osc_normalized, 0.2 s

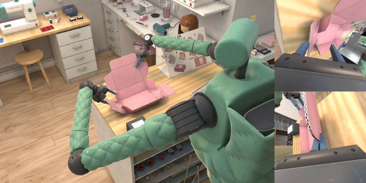R 937 20 175, -34 70 -63, 90 3 -44, 3. L 770 308 116, 3 -68 -73, 2 -73 68, 70. Base. Camera -520 751 1251, 70 -35 -63, -48 -88 -4

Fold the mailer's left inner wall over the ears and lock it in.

[0.000, 0.000, 0.000, 0.000, 0.000, 0.000, 1.00, -0.045, -0.105, 0.080, 0.106, -0.015, -0.110, -0.38, 0.000, 0.000, 0.000]
